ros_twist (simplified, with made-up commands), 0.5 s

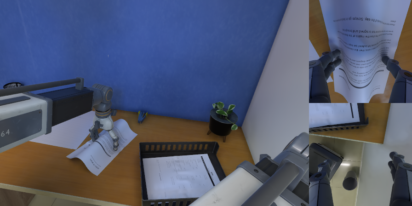R 527 -304 182, 24 4 -97, 59 -80 12, 126, tips 0 -75 146, 12 74 147, -12 74 147. L 591 293 16, -1 0 -100, 7 -100 0, 94, tips 0 59 145, 12 -53 146, -12 -53 146. Camera 131 -221 646, 73 44 -53, 56 -83 7

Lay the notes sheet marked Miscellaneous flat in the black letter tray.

right_twist: {linear: {x: 0.000, y: 0.000, z: 0.000}, angular: {x: 0.00, y: 0.00, z: 0.00}}
right_gripper: {position: 0.126}
right_thumb: {thumb_x: 0.000, thumb_y: 0.000, thumb_z: 0.000}
right_index: {index_x: 0.000, index_y: 0.000, index_z: 0.000}
right_middle: {middle_x: 0.000, middle_y: 0.000, middle_z: 0.000}
left_twist: {linear: {x: 0.001, y: -0.009, z: 0.006}, angular: {x: 0.00, y: 0.00, z: 0.00}}
left_gripper: {position: 0.067}
left_thumb: {thumb_x: 0.000, thumb_y: -0.022, thumb_z: 0.001}
left_index: {index_x: 0.000, index_y: 0.015, index_z: 0.000}
left_middle: {middle_x: 0.000, middle_y: 0.015, middle_z: 0.000}
